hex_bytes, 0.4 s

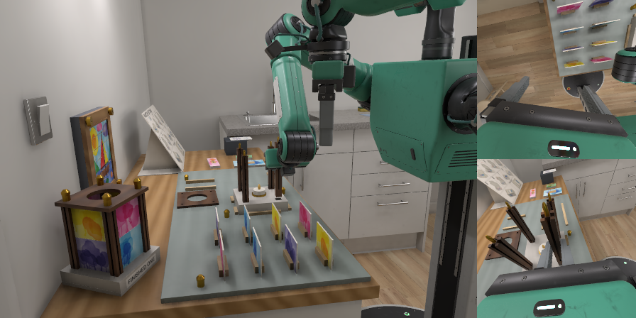R 110 277 981, -11 47 88, 99 0 13, 17. L 151 111 609, 0 100 0, 22 0 98, 110. Base. Camera 1225, -1 25 97, 100 3 0

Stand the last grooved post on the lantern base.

75C7FC858800800800E19800800800800800800000800800800
